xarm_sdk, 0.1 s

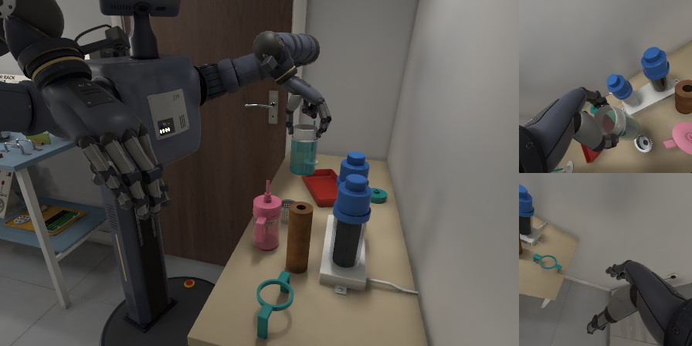R 425 -373 334, 0 0 -100, 100 0 0, 96, tips 15 -12 123, 21 106 124, 4 106 125, -13 107 122, -28 104 102. L 452 140 280, 0 1 -100, -94 -35 0, 53, tips 15 -12 124, 24 -81 125, 6 -80 125, -10 -43 56, -22 -42 51. Base. Camera 749 -592 524, -46 78 -42, 86 51 1
right.set_servo_cartesian([425.1, -372.5, 334.5, -180.0, 0.0, 89.9])
right.set_gripper_position(850)
right.move_thumb(14.9, -12.0, 123.1)
right.move_index(21.1, 105.6, 124.2)
right.move_middle(3.9, 106.3, 125.3)
right.move_ring(-12.5, 106.7, 121.6)
right.move_little(-28.2, 104.4, 102.2)
left.set_servo_cartesian([452.2, 139.5, 280.1, 179.9, 0.4, -69.7])
left.set_gripper_position(472)
left.move_thumb(15.5, -12.0, 124.3)
left.move_index(24.0, -80.5, 125.2)
left.move_middle(6.3, -80.3, 125.4)
left.move_ring(-10.0, -43.1, 55.6)
left.move_little(-21.9, -42.0, 50.6)
base.move(0.0, 0.0, 0.0)

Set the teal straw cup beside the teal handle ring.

right.set_servo_cartesian([425.1, -372.3, 334.6, -180.0, 0.0, 89.9])
left.set_servo_cartesian([452.3, 88.9, 296.0, 179.9, 0.4, -76.7])
left.set_gripper_position(342)
left.move_thumb(16.2, -26.3, 122.4)
left.move_index(23.3, -73.5, 124.4)
left.move_middle(6.2, -72.1, 123.8)
left.move_ring(-10.1, -43.4, 55.5)
left.move_little(-21.2, -41.1, 51.0)
base.move(0.1, 0.0, 0.0)
